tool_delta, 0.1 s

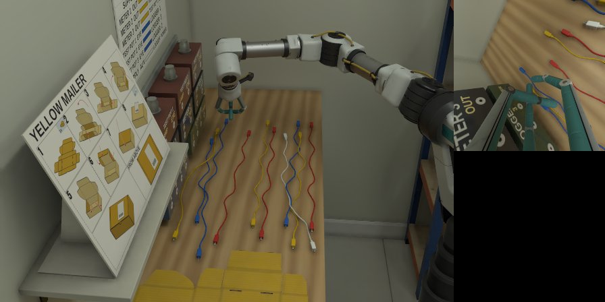R -14 928 1751, 2 80 59, -3 59 -80, 37, tips 0 53 154, 9 5 199, -9 5 199. Base. Camera 1038, -2 53 85, 100 3 0

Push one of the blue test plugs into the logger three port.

R504491504503501503501t500500500i500500501m500500501 B500500500
